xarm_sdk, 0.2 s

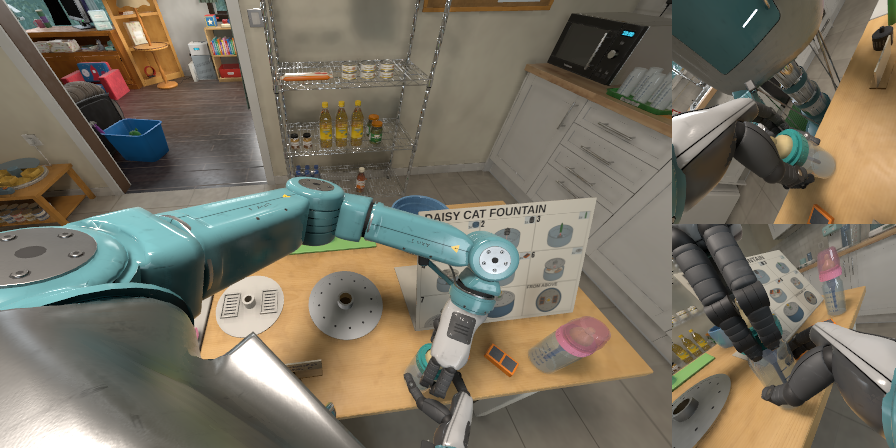R 348 17 55, 41 80 -44, 89 -45 0, 50, tips 17 13 124, 21 77 125, 5 78 125. L 347 19 131, 0 1 -100, 95 31 0, 64, tips 15 -7 124, 24 -86 126, 7 -86 125. Base. Head 40 45. Camera 112 52 642, 54 45 -71, 64 -76 0
right.set_servo_cartesian([348.4, 16.7, 55.4, 179.9, -64.0, 63.1])
right.set_gripper_position(443)
right.move_thumb(16.5, 12.6, 124.4)
right.move_index(21.3, 77.2, 125.3)
right.move_middle(4.7, 78.0, 125.3)
left.set_servo_cartesian([346.6, 18.9, 131.4, 180.0, -0.4, 107.9])
left.set_gripper_position(567)
left.move_thumb(15.3, -7.1, 124.2)
left.move_index(24.0, -86.3, 125.6)
left.move_middle(6.5, -86.0, 125.4)
base.move(0.0, 0.0, 0.0)
head.move(40.1, 45.2)

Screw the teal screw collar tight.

right.set_servo_cartesian([348.3, 16.6, 55.2, 179.9, -64.0, 63.1])
right.set_gripper_position(312)
right.move_thumb(19.4, 49.6, 114.4)
right.move_index(20.4, 54.5, 119.7)
right.move_middle(4.4, 63.4, 121.2)
left.set_servo_cartesian([346.5, 18.9, 131.5, 180.0, -0.4, 135.4])
left.set_gripper_position(569)
left.move_thumb(15.4, -7.7, 124.2)
left.move_index(24.0, -86.7, 125.6)
left.move_middle(6.5, -86.2, 125.4)
base.move(0.0, -0.2, 0.0)
